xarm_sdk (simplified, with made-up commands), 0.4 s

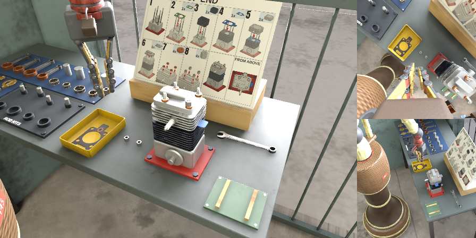R 407 246 214, 1 1 -100, 100 -4 1, 12. Camera 403 -329 542, 24 75 -62, 95 -31 -1
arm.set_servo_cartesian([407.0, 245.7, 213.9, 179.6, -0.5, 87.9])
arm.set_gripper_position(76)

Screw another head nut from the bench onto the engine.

arm.set_servo_cartesian([469.4, 230.1, 261.8, 179.8, -0.2, 138.8])
arm.set_gripper_position(48)
